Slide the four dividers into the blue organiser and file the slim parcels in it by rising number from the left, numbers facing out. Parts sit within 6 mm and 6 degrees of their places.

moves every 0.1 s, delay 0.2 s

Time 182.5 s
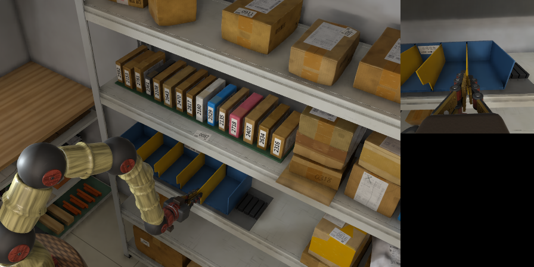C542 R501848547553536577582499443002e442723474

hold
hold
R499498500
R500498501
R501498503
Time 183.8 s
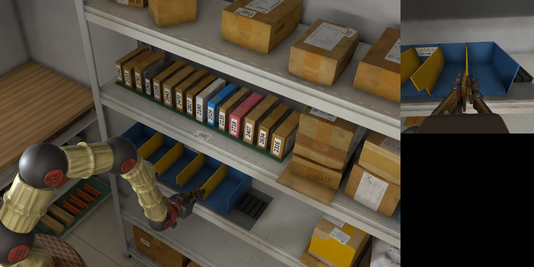C542 R503848549553535577582500443002e443723475

hold
R498498500500500500510
R498498500500500500507
hold
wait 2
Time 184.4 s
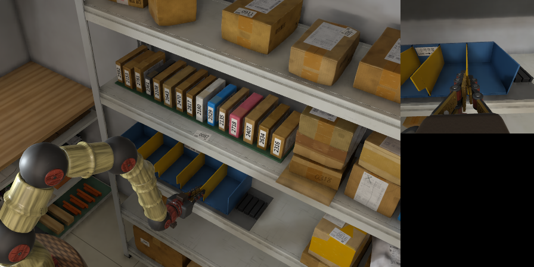C542 R503848549553536577582500443002e442723475

hold
R499498498
R494496491
R487492482500500500527
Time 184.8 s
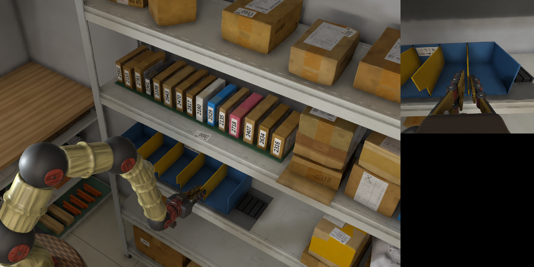C542 R502848549553535577582500443013e442723475

R479483479
R473472482
R471463496
R471457511
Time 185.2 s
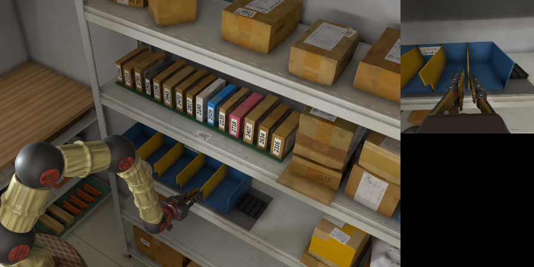C542 R496844542553536577582500443013e439715472

R473454520
R473455520501501500500
R473454519
R473453518
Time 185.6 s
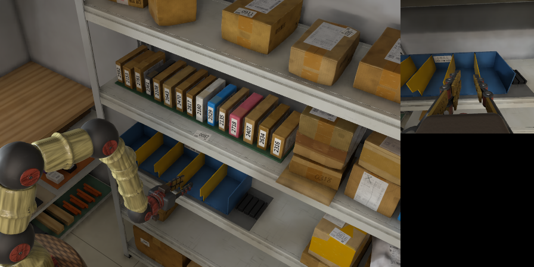C542 R483824548554536576582500443040e427699474

R474453518
R474454518
R474454519
R474454519501501500500
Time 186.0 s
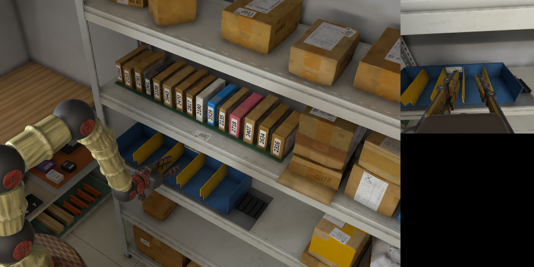C542 R471805555554535576582500442040e413683472

R474454518
R474454518
R475454517
R475454517
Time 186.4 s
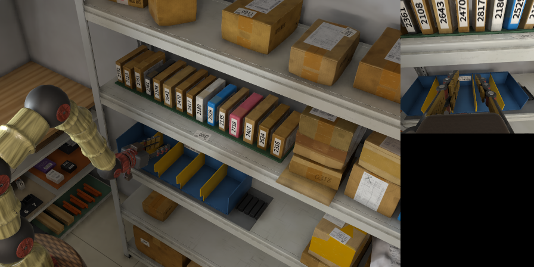C542 R462789563555535576581500441040e401670467

R475454517
R474455518500501500500
R476455521
R481457524
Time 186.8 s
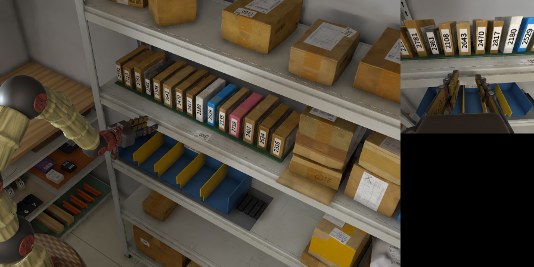C542 R451770571555535576581500441040e391659460

R496468531
R511481537
R518492534
R517498524
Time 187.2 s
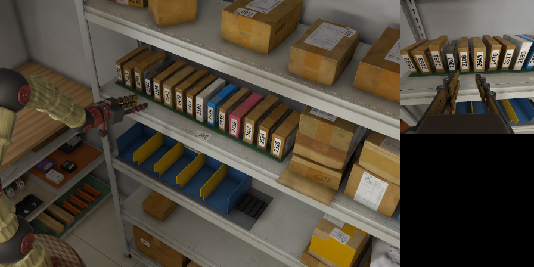C542 R445756583556535575580500440040e389656462

R510499510
R503497500
hold
hold
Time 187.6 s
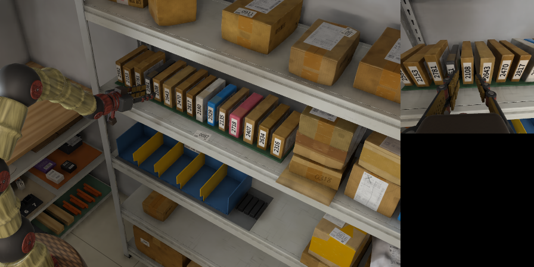C542 R451755593556535575580500440040e391658467

hold
hold
R502500499
R502499498
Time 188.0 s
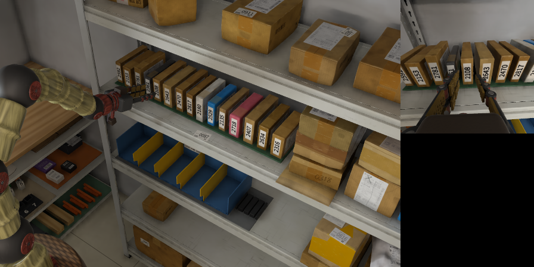C542 R451755592556535575580500441040e391658467

R502499497
hold
hold
hold
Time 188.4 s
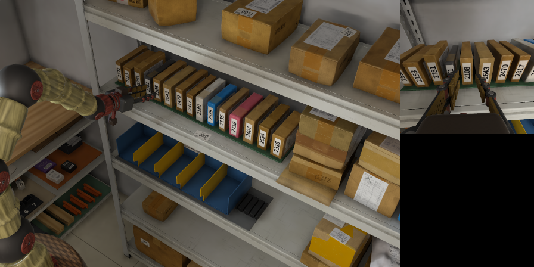C542 R452756592556535575580500441040e392658467

R503500504
R507502510
R509504512
R510504512501500500500
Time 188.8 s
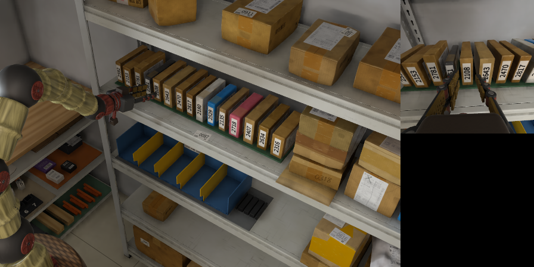C542 R453756594556535575580500441040e393659469

R509503511
R509502509
R509502509
R508502508
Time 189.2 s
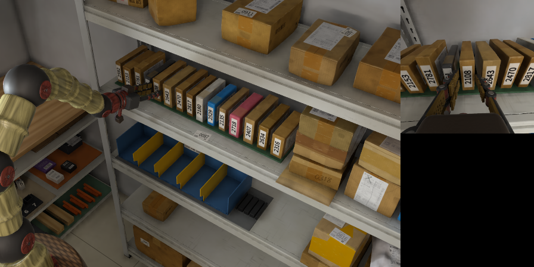C542 R457759600556534576580500440040e395663474

R505501505
hold
hold
R500497498500500500460
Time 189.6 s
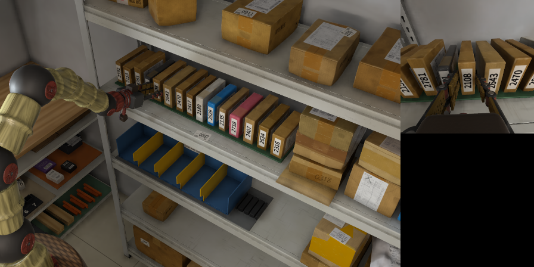C542 R459760603556534576580500440040e396665477

hold
hold
hold
hold
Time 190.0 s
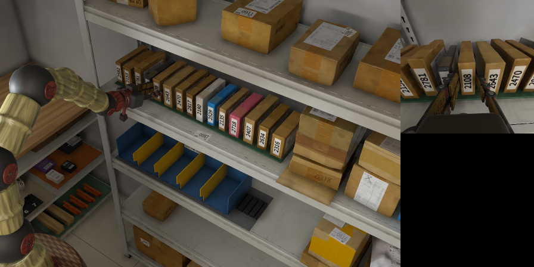C542 R459760603556534576580500440036e396664477

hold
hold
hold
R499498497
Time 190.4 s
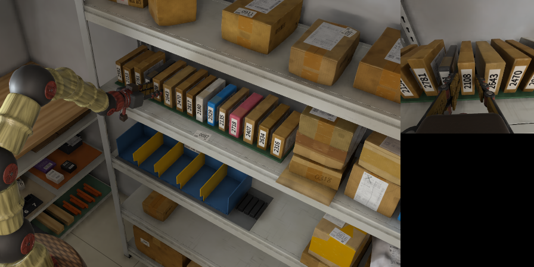C542 R459760603556534576580500440035e396664477

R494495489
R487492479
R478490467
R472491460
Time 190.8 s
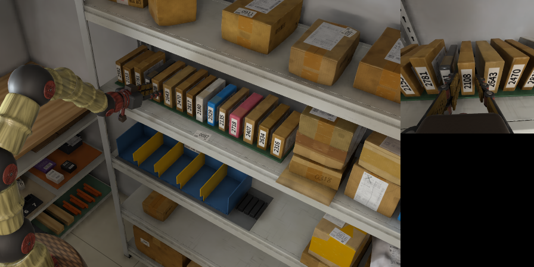C542 R455759598556535576581500441036e395662473

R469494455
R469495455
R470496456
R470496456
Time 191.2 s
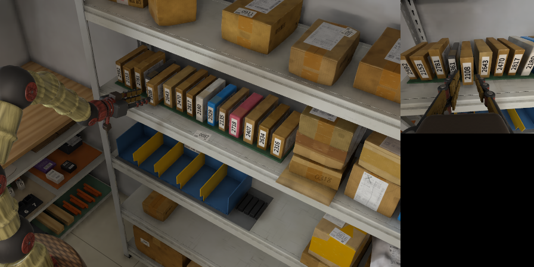C542 R444756582556534576580500441034e388655460

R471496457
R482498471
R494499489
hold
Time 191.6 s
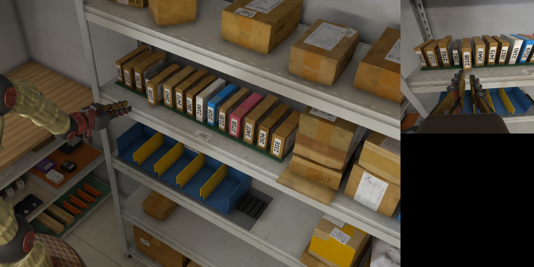C542 R432755566556534576581500441002e382651448

R501499500500500500540
R503498502500500500540
R507497507500500500540
R511498513500500500540
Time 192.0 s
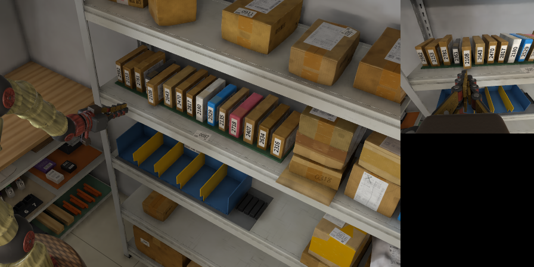C542 R433756567556534576580500441000e383651449

R513499516500500500540
R513499516500500500540
R512499515500500500537
R512498515
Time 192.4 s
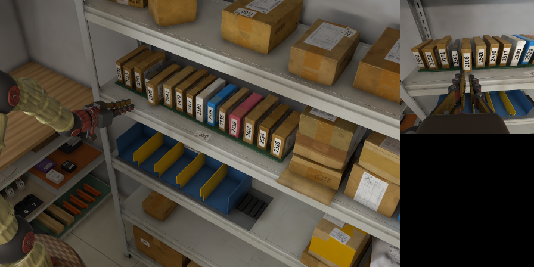C542 R438756574556534575580500441016e385652454

R512498515
R512497515
R512499515
R512499514
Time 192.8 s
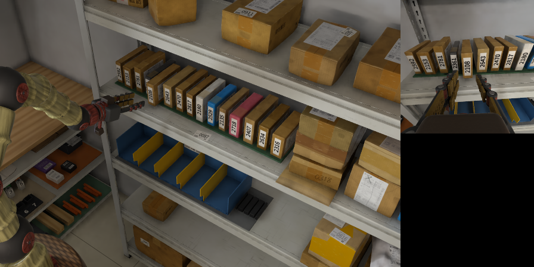C542 R443756582556534575580500440045e387654460

R511499514
R507498509
R503498502
hold
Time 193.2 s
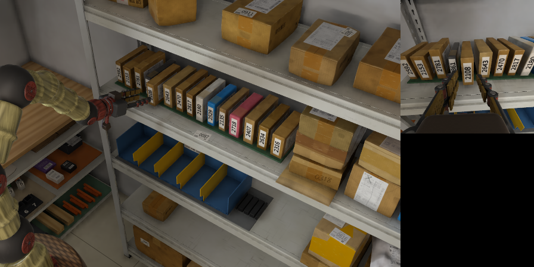C542 R447756588556535575580500440045e390657464

R500497497
hold
hold
hold
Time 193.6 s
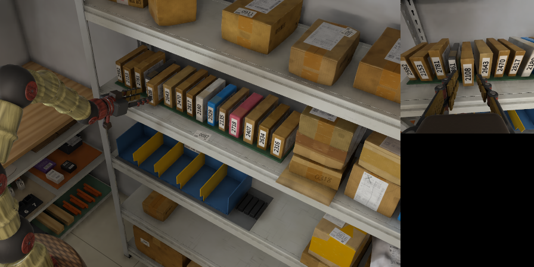C542 R447756587556534576580500441044e390656464

hold
hold
R499497497
R499497497
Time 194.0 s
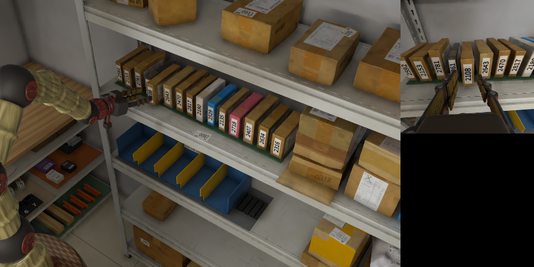C542 R447756588556534575580500441045e390657464

R500497497
hold
hold
R505501504
R510504510500499500500
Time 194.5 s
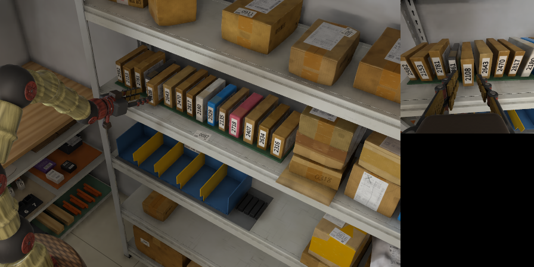C542 R447756587556534575580500441044e389656464

R513506514
R513505514
R511504512
R509503510
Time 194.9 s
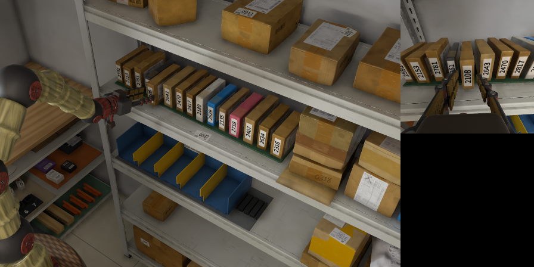C542 R451758592555535576581500441045e392660469

R505500505
hold
hold
R500498498500500500460
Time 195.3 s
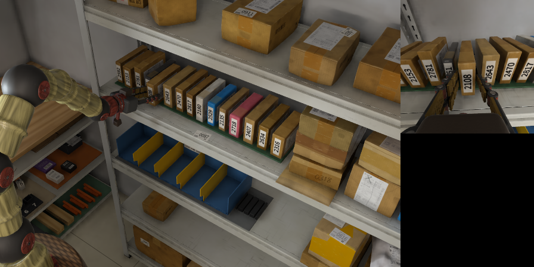C542 R454760596555535576581500441045e394662472

R501498499500500500460
R501499499500500500460
hold
hold
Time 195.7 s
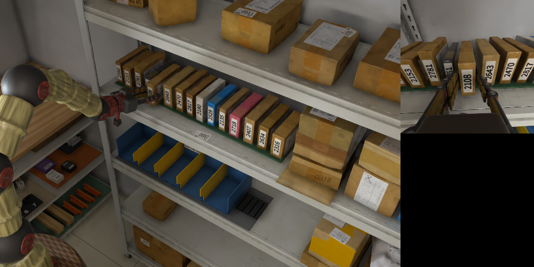C542 R454760596555535576581500441044e394662472

hold
R500497498501500500462
hold
hold
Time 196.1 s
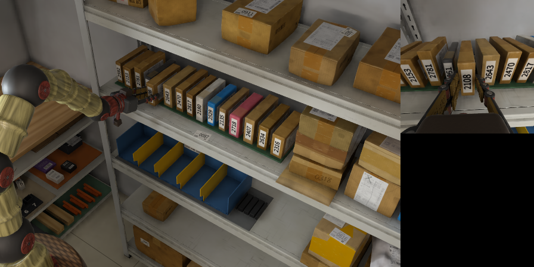C542 R454760596555535576581500441035e394662472

hold
R499497496
R494494489
R487491479
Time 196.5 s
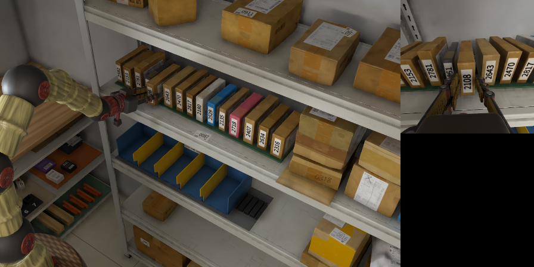C542 R454760596555535576581500441035e394661472

R478490467
R472492459
R468493455
R469494454
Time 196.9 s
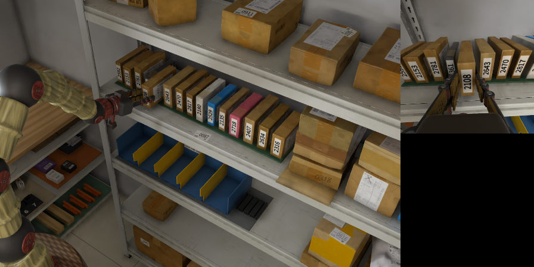C542 R447758587555534576581500441035e389656462

R469495455
R469495455
R469496454500499500500
R469499456
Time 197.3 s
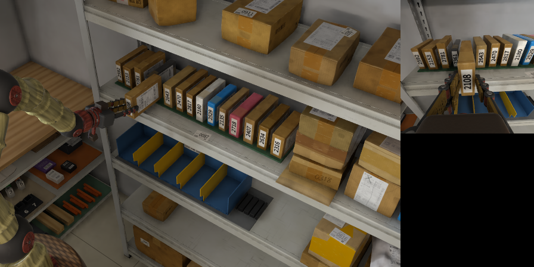C542 R432756566555534576581500441035e382650448

R470513467499499500500
R471528481499499500500
R475542497
R478548509500499500500
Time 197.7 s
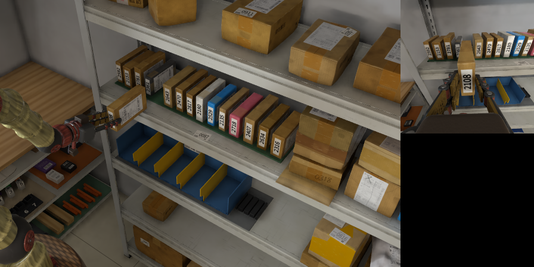C542 R419761551554535576582500442035e379649442

R480550512
R480548510
R480546508
R480546508
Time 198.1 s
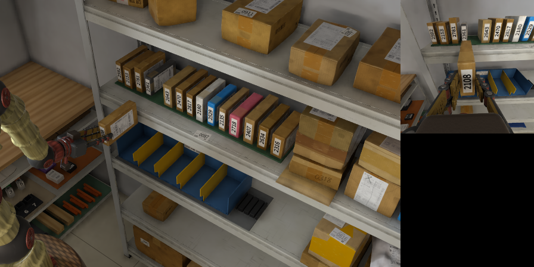C542 R411780556554536576582499442035e375662462

R480548509
R479549511
R480548512
R480548511
